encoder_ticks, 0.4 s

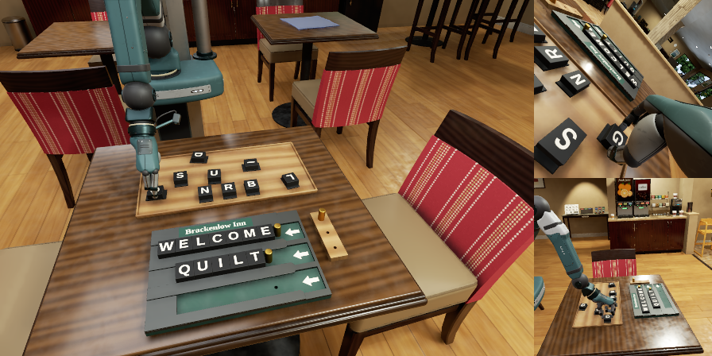R joints 11 27 137 -21 -7, 490 -70 786, 0 -7 -100, 100 -9 0, 19, tips 14 22 124, 15 69 125, 7 44 65. Torso joints 556. Camera 1182 -1 1328, -74 25 -62, 32 95 1
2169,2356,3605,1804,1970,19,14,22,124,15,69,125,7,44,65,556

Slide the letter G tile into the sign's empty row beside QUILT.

2200,2384,3647,1682,2406,4,15,30,123,16,62,124,7,45,65,556
